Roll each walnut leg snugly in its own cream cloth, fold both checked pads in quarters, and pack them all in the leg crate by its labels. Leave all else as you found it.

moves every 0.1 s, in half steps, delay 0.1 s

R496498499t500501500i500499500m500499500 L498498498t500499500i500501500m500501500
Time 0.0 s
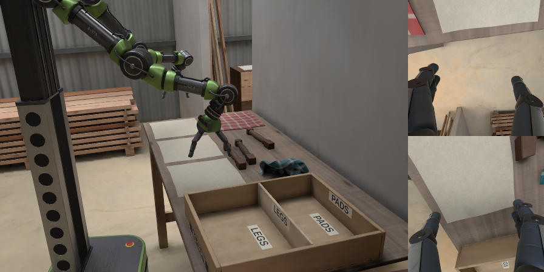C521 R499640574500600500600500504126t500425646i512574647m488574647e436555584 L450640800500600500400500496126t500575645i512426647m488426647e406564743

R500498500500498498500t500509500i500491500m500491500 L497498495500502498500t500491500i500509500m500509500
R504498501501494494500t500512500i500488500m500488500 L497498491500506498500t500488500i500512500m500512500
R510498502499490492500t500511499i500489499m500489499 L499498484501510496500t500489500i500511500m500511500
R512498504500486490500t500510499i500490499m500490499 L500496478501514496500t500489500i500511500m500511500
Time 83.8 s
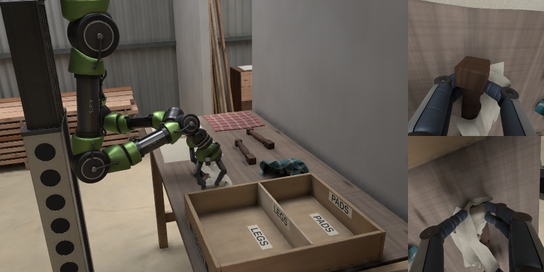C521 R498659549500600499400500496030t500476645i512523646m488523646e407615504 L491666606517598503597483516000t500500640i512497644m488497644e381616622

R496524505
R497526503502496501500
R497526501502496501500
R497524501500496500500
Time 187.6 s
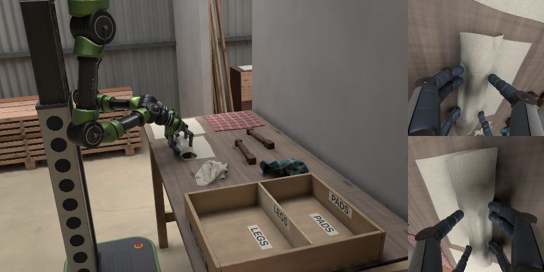C521 R469665651529594518408533478044t500469645i512530646m488530647e386613568 L462665679535594500590466528044t500531645i512470646m488470647e346613704

R498500499
hold
L500500500
Li500499501
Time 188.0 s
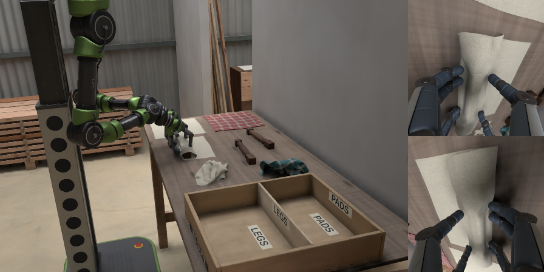C521 R469665651530594518408533478044t500469645i512530646m488530647e386613567 L462665679536593500590465528044t500531645i512470646m488470647e346612705

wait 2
Rt500501500m500499500 Lt500499500i500500501m500501500
Rt500505500i500495500m500495500 Lt500495500i500505500m500505500
hold
Rt500505500m500495500 Lt500495500i500505500m500505500
Rt500505500i500495500m500495500 Lt500495500i500505500m500505500
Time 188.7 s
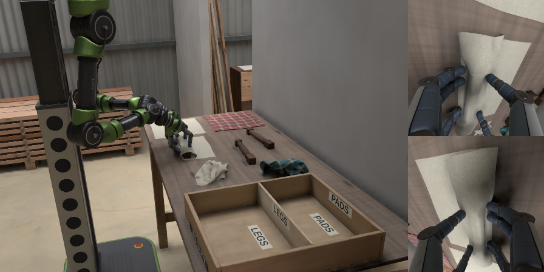C521 R469665651530594518408533478036t500473645i512526646m488526647e386613567 L462665679536593500590466528035t500527645i512474647m488474647e346612705

Rt500505500m500495500 Lt500495500i500505500m500505500
Rt500505500i500495500m500495500 Lt500495500i500505500m500505500
Rt500505500i500495500m500495500 Lt500495500i500505500m500505500
Rt500505500i500495500m500494500 Lt500497500i500506500m500506500
Rt500501500i500494500 Lt500499499i500507499m500507499
Rt500501499i500493499m500493499 Li500508499m500508499
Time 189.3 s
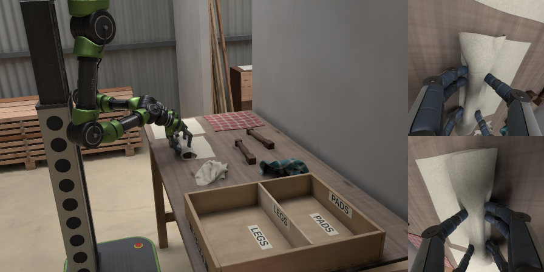C521 R469665651530594518408533478028t500477646i512523647m488522648e386613567 L462665679536593500590465528029t500524647i512479648m488477648e346612705

Ri500492499m500492499 Li500508499m500508499
Ri500493499m500492499 Lt500498499i500508499m500508499
Rt500502499i500493499m500492499 Lt500498499i500508499m500508499
Ri500493499m500492499 Li500509498m500508498
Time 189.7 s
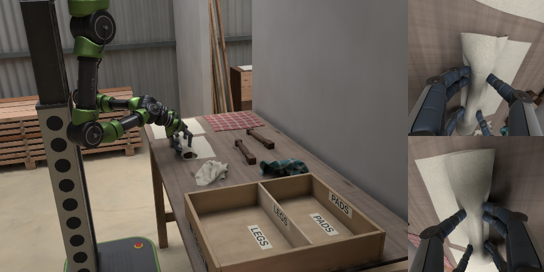C521 R469665651530594518408533478028t500474646i512519648m488518648e386613567 L462665679536593500590465528028t500527646i512482648m488481648e346612705

Rt500503499i500492499m500491499 Lt500498499i500509498m500508498
Rt500502499m500491498 Li500506499m500508499
Ri500492499m500496498 Lt500498499i500503499
Rt500503499i500492499 Lt500498499m500507499
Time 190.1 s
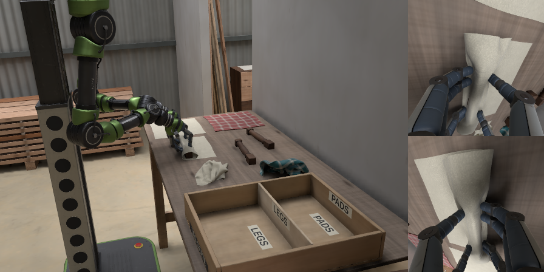C521 R469665651530594518408533478027t500471646i512515648m488514648e386613567 L462665679536593500590465528027t500530646i512487648m488486648e346612705

Rt500502499i500492499 Lt500495499i500505498m500505498
Rt500505499i500494498m500495499 Lt500490497i500508497m500508496
Rt500511497i500491495m500492497 Lt500499499i500507499m500504498
Rt500516496i500488494m500489496 Lt500498499i500502499
Rt500517495i500488494 Lt500493499i500505498m500507498
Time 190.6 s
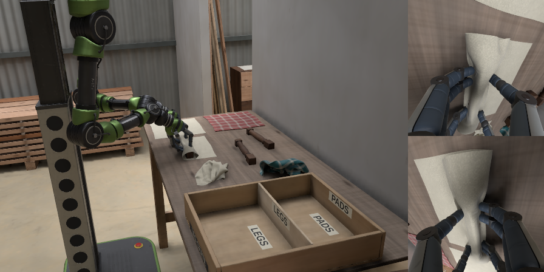C521 R469665651530594518408533478026t500469646i512513648m488512647e386613567 L462665679536593500590465528026t500532645i512489647m488488647e346612705

Ri500488495m500489496 Lt500487497i500508496m500510496
Lt500484496i500511495m500512495
hold
hold
Li500510496
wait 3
R500502500m500489496 L502502501499500502500m500511496
R502502501499500502500t500512497i500495497m500497497 L504502501499500504500t500489498i500502498m500504498
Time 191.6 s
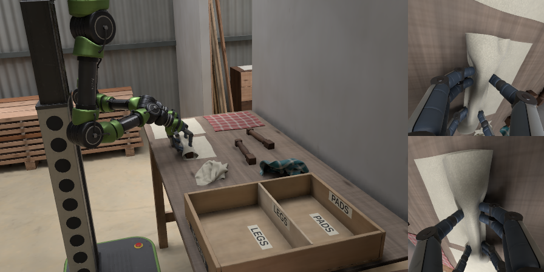C521 R469664651530594518408533478025t500470646i512513647m488512647e386613567 L462665679536593500590465528025t500531645i512490647m488488647e346612705

R504504501499500504500t500505499i500507499m500508499 L506504500498500506500t500494500i500490500m500492500
R506504502498500506500t500501500i500514500m500515500 L508504501500500506500t500498500i500483500m500485499
R504506501497500507500i500515500m500516500 L508506501499500508500i500483500m500484499
R503502503500500506500m500511501 Lt500501500i500489500
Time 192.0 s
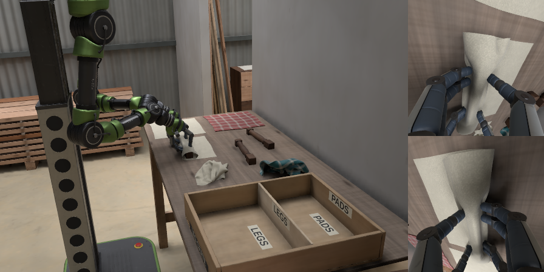C521 R469665651528594517408532478029t500472645i512519647m488518646e386614568 L463665679534594499591468528029t500528645i512482646m488482647e347613704

Rt500499500i500504500m500504500 L504500501499500504500i500496500m500495500
L500500500i500497501m500499501
Ri500501500
R500500500
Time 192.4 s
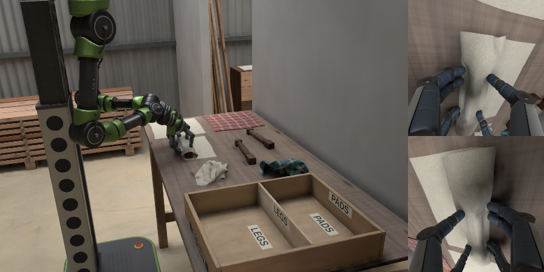C521 R470665652525595517407529478040t500471645i512528646m488528647e387614570 L464666680531595499591471528039t500529645i512473646m488471646e349613703

Li500497501m500501500
hold
Li500496501
hold
Rt500505500i500496500m500495500 Lt500496501i500504501m500505500
Lt500496500i500504500
Rt500505500i500496500m500495500 Lt500495500i500505500m500505500
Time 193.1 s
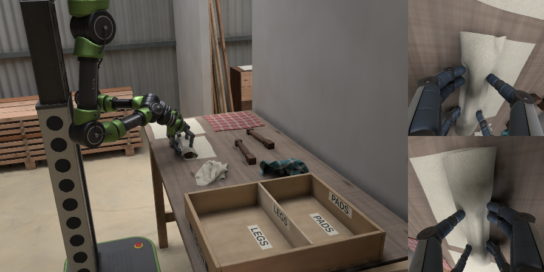C521 R470665652526595517407529478036t500473645i512526646m488526646e387614570 L464666680531595499591471528036t500527646i512475647m488474647e349613703

Rt500505500i500496500m500495500 Lt500494500i500505500m500505500
Rt500505500i500496500m500495500 Li500505500m500505500
Rt500505500i500496500m500495500 Lt500494500i500505500m500506500
Rt500501500i500495500m500494500 Lt500499499i500506499m500507499
Li500507499m500503499
